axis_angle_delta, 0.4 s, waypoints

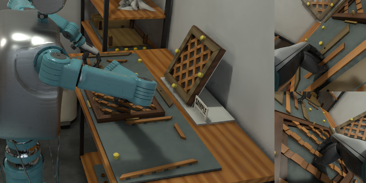R 442 27 35, -2 3 -100, 77 63 0, 25, tips 15 27 124, 21 67 125, 4 67 125. L 425 395 33, 0 0 -100, -99 10 0, 26, tips 15 -27 124, 21 -67 125, 4 -67 126. Base. Camera -177 -1454 965, 38 79 -48, 92 -39 8

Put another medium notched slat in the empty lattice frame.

right gripper: 2.5; thumb: 0.0 0.0 0.0; index: 0.0 0.0 0.0; middle: 0.0 0.0 0.0
left position: 0.1 0.0 -0.6; gripper: 0.0; thumb: 0.0 -0.9 0.1; index: 0.0 1.0 0.1; middle: 0.0 1.0 0.0
base: 0.0 0.0 0.0
